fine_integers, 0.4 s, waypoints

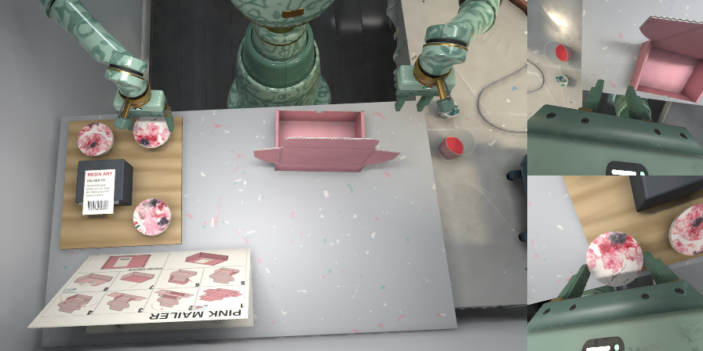R 383 -418 100, 21 -5 -98, -21 -98 0, 94. L 487 206 204, 13 -3 -99, -20 -98 0, 40. Base. Camera 820 -189 1086, -25 3 -97, 18 98 -1
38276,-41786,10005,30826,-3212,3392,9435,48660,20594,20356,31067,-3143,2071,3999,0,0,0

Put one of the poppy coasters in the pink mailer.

40330,-32275,12794,30832,-3210,3372,8437,48643,20521,20265,31038,-3176,2233,3998,-24,19,-2
